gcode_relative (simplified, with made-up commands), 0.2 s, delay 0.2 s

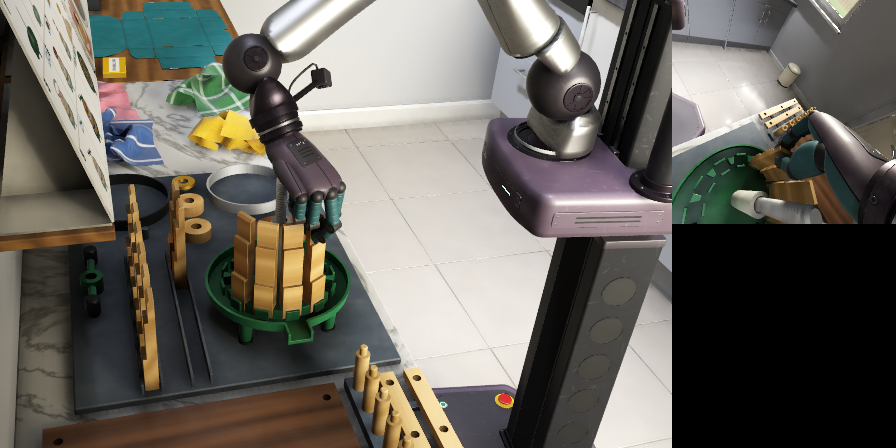R 484 232 190, -2 -1 -100, -60 80 0, 3, tips 13 37 124, 21 54 126, 7 55 125, -9 40 62, -21 38 55. Base. Camera 630 1134 791, -16 -83 -54, -99 14 7

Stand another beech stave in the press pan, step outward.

G91 G1 X0.1 Y0.0 Z5.9 A0.0 B0.0 C0.0 S8.1
M100 (thumb) -1.5 -11.1 2.7
M100 (index) -0.1 8.0 1.7
M100 (middle) 0.5 6.8 1.7
